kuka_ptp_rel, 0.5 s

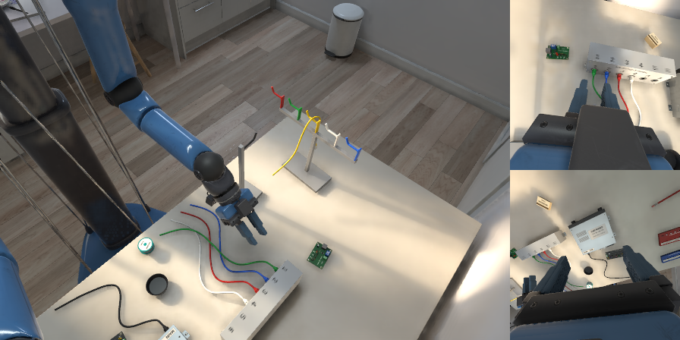R joints -8 40 77 3 -113 -164, 649 -122 1140, 7 5 -100, -11 -99 -6, 94. L joints 9 -10 96 2 -38 -3, 525 280 934, 73 9 -67, 12 -99 0, 28. Torso joints 845. Base. Camera 793 24 1733, -44 40 -81, 65 76 2

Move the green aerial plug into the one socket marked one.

R: PTP_REL {A1 0.00, A2 -0.03, A3 0.09, A4 0.00, A5 -0.04, A6 0.00}
L: PTP_REL {A1 0.25, A2 -3.45, A3 6.76, A4 0.11, A5 -3.31, A6 -0.16}
